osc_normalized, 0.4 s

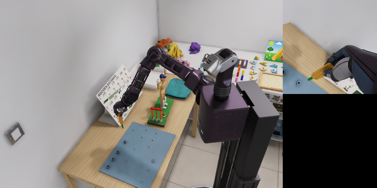R 519 -352 275, 1 0 -100, 86 -51 1, 4, tips 13 31 104, 19 48 105, 5 47 105, -9 35 47, -18 35 43. Base. Camera 392 758 1335, -1 -77 -63, -99 8 -8

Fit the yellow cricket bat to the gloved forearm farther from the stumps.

[0.002, 0.000, 0.221, 0.000, 0.000, 0.000, 1.00, 0.000, 0.000, 0.000, 0.000, 0.000, 0.000, 0.000, 0.000, 0.000, 0.000, 0.000, 0.000, 0.000, 0.000, 0.000, 0.000, 0.000, 0.000]
